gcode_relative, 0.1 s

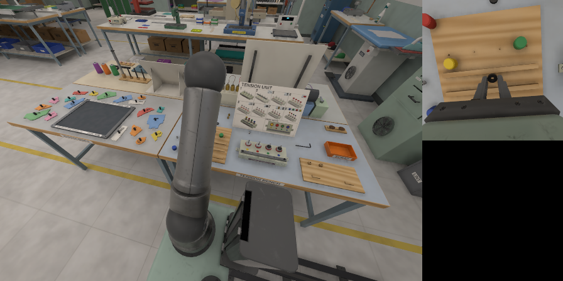R 122 -484 55, 0 -25 -97, -100 2 0, 22. Base. Camera -47 76 736, 16 -62 -77, -97 -25 0

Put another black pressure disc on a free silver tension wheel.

G91 G1 X-22.2 Y-1.9 Z7.5 A2.1 B-0.3 C-0.9 S16.0
